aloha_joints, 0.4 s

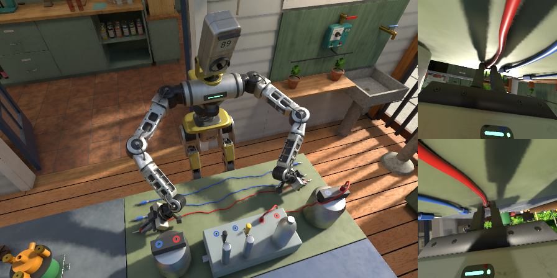R joints 76 41 -106 70 47 -93 -50, 509 -447 17, 1 -77 -64, 100 1 0, 14. L joints 77 31 -109 74 53 -102 -38, 495 350 16, -2 76 -64, -100 -2 0, 14. Torso joints 416. Base. Camera 999 -290 1016, -67 19 -72, 28 96 -1
[1.345, 0.544, -1.898, 1.294, 0.932, -1.774, -0.661, 0.13, 1.321, 0.712, -1.855, 1.222, 0.812, -1.618, -0.870, 0.13, 0.416, 0.000, 0.000, 0.000]

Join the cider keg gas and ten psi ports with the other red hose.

[1.399, 0.611, -1.812, 1.423, 0.993, -1.817, -0.598, 0.00, 1.380, 0.794, -1.776, 1.353, 0.873, -1.678, -0.808, 0.00, 0.416, 0.000, 0.000, 0.000]
